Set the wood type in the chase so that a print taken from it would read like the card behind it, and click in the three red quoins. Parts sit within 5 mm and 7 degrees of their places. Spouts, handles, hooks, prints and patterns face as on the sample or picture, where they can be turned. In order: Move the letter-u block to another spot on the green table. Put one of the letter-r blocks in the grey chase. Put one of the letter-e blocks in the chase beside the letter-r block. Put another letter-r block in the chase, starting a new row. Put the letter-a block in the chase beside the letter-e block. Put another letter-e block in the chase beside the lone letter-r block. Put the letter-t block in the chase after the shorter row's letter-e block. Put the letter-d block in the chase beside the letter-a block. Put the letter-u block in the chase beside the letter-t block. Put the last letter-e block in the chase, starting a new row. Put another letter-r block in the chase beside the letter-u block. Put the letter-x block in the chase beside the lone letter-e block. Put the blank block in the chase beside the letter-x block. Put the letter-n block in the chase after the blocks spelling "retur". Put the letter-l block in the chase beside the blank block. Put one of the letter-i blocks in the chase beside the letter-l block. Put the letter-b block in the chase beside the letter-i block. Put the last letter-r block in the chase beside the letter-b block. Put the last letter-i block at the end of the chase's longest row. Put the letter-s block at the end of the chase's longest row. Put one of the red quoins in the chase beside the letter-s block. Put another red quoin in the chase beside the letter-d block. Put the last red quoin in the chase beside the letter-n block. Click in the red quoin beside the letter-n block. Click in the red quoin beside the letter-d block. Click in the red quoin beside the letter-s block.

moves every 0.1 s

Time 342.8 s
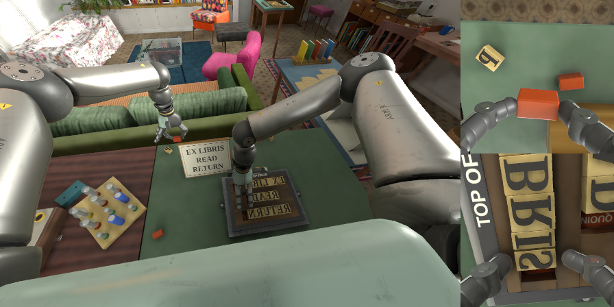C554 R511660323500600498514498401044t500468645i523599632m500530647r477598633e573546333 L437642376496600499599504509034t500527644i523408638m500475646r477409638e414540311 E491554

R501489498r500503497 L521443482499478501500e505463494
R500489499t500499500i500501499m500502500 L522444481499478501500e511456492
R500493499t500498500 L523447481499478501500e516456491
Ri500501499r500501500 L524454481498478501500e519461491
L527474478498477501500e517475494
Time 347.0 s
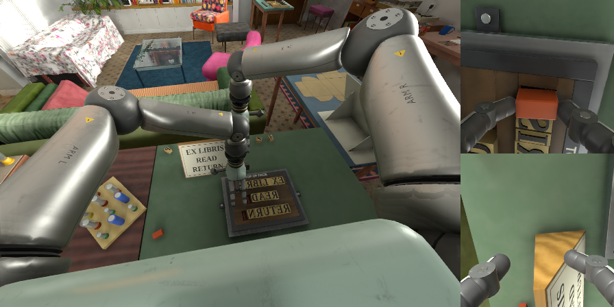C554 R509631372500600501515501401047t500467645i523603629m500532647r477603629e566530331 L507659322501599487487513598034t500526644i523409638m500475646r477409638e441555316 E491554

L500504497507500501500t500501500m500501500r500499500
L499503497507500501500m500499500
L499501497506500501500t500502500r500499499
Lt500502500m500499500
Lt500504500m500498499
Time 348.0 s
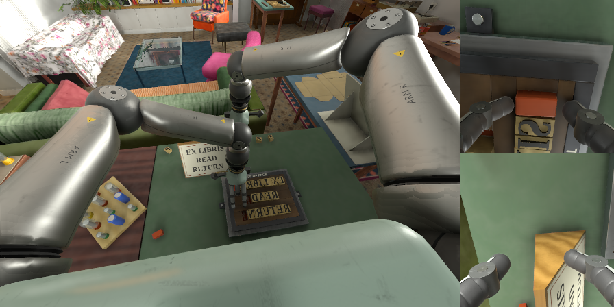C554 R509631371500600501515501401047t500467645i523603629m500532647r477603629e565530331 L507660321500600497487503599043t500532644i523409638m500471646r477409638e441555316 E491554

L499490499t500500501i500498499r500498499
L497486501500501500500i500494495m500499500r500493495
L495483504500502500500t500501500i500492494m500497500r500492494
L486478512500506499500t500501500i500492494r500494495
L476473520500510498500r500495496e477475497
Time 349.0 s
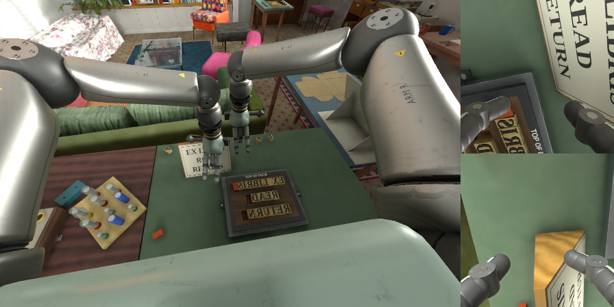C554 R509631371500600501515501401047t500467645i523603629m500532647r477603629e566530331 L485633341503600496520503598047t500533645i523398630m500469646r477398629e422533312 E491554

L463461533500516499500
L464463531500516498500
L463462532500516498500
L463463532500516499500
L465464532500516499500
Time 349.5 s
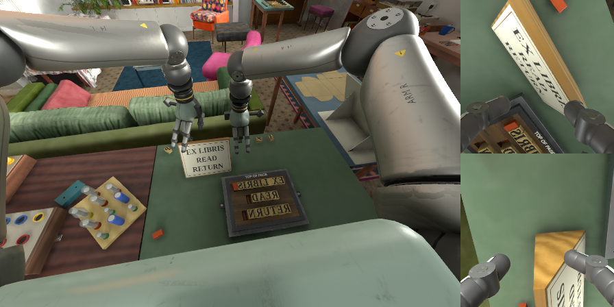C554 R509631371500600501515501401047t500467645i523603629m500532647r477603629e566530331 L467614358504600495546503589047t500533645i523397629m500469646r477398629e417520306 E491554

L466466531499516499500
L468472529499516499500
L476495521500516499500
L485520513500516499500
L492542505499516499500
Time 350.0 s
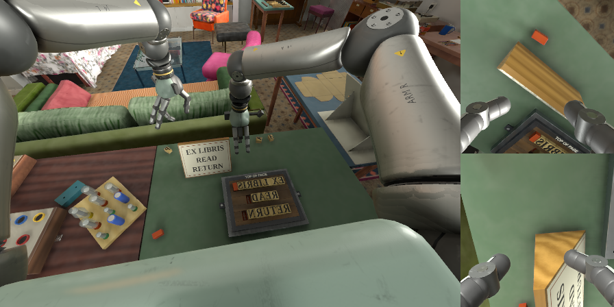C554 R509631371500600501515501401047t500467645i523603629m500532647r477603629e566530331 L450606374505599491572503569047t500533645i523397629m500469646r477398629e425519308 E491554

L497555501500516500500
L499561499500516500500
L500563498499516499500e507547514
L501563498499515499500e511553513
L500563498499515500500e517553511
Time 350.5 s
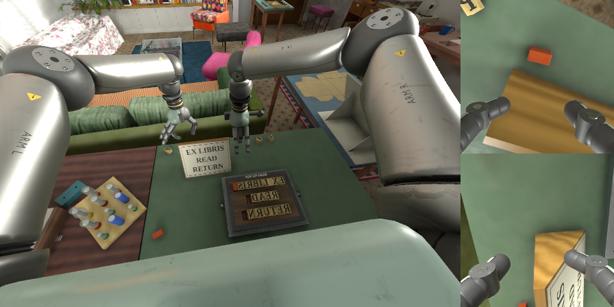C554 R509631371500600501515501401047t500467645i523603629m500532647r477603629e566530331 L449639374503599487590503544047t500533645i523397629m500469646r477398629e428540314 E491554

L499554499500512500500e518549506
L500543498500508500500e518540502
L500526498500505500500e515525500
L500510498501502500500e508514501
Le503505500
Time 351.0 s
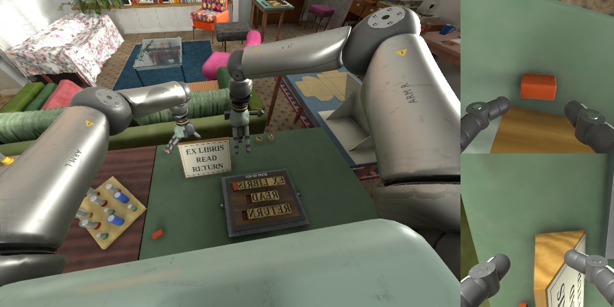C555 R509631371500600501515501401047t500467645i523603629m500532647r477603629e566530330 L449659374501599485595503530047t500533645i523397629m500469646r477398629e434556316 E491554

hold
hold
L500499498
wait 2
L500499497
L501499496
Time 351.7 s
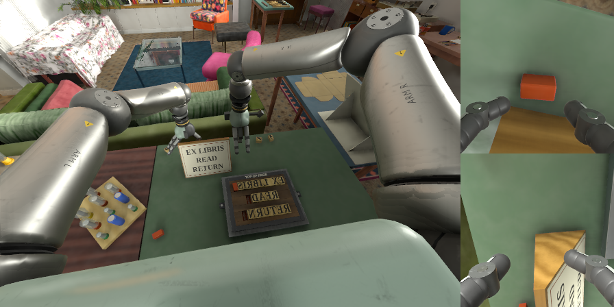C554 R509631371500600501515501401047t500467645i523603629m500532647r477603629e566530331 L449660374501599486595503530047t500533645i523397629m500469646r477398629e433556316 E491554

hold
hold
hold
L499501498
L499505498t500498500m500501500
L499512498t500495500m500505500
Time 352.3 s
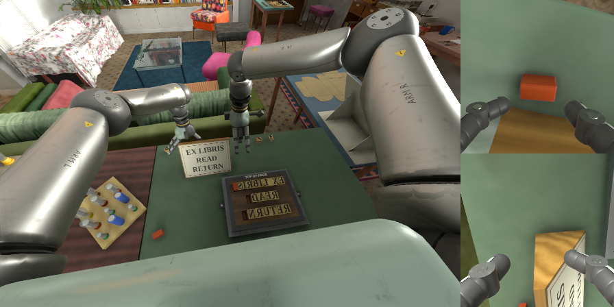C554 R509631371500600501515501401047t500467645i523603629m500532647r477603629e566530331 L449660374501599486595503530047t500533645i523397629m500469646r477398629e434557316 E491554

L500516498t500492500m500508500
L500513497t500495500m500504500
L500507498t500495500m500504500
Lt500495500m500504500
L499500497t500499500m500501500
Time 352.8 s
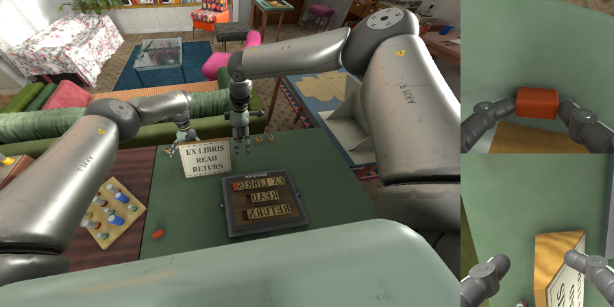C554 R509631371500600501515501401047t500467645i523603629m500532647r477603629e566530331 L450667374501599486595503530034t500526645i523397629m500475646r477398629e436561316 E491554

Lt500498499i500503503m500504499r500503502
Li500506505r500504504
Lt500496499m500505499r500504504
L500496497i500504503r500505504
L500486497i500505503
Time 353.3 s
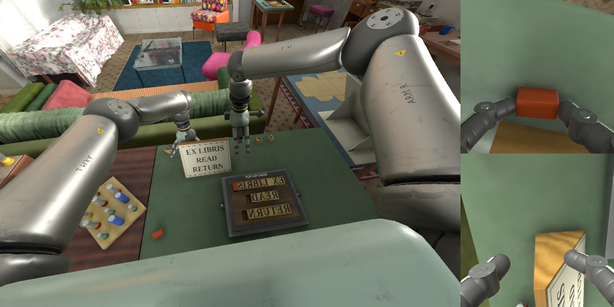C554 R509631371500600501515501401047t500467645i523603629m500532647r477603629e566530331 L450666374501599486595503530033t500526645i523403634m500475646r477402633e435561316 E491554

L500476498500499500500i500505504m500505499r500504503e498490500
L500468498i500504503r500505503
L500462497500498500500
L500457497499493500500
L500454497499487501500
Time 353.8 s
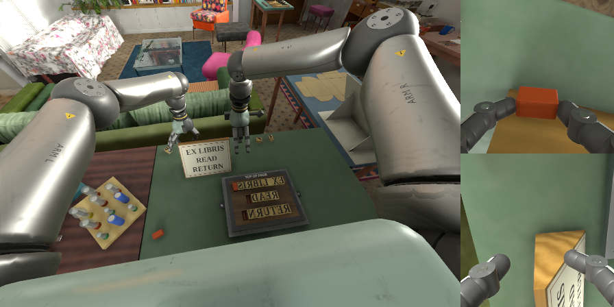C554 R509631371500600501515501401047t500467645i523603629m500532647r477603629e566530331 L450648374502599486593504536033t500526645i523408638m500475646r477409638e430549315 E491554

L500446498499482501500
L500438498499480501500e500462495
L500436497498479501500e506458493
L501439495498478501500e510461492
L506449492498478501500e507467491
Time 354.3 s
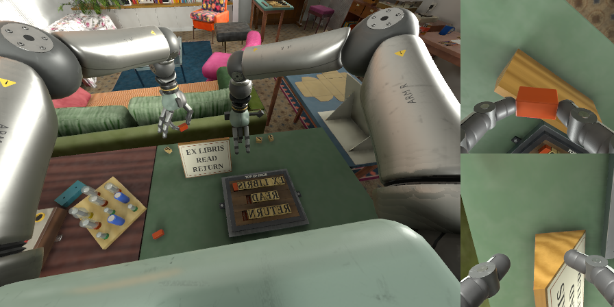C554 R509631371500600501515501401047t500467645i523603629m500532647r477603629e566530331 L450616374505599486573506568033t500526645i523408638m500475646r477409638e428527311 E491554

L512465486498478501500e500474491
L523490475497478501500e489487493
L532512466497478501500e480503497
L538523462498478501500e479510499
L540526461498478501500e484512500
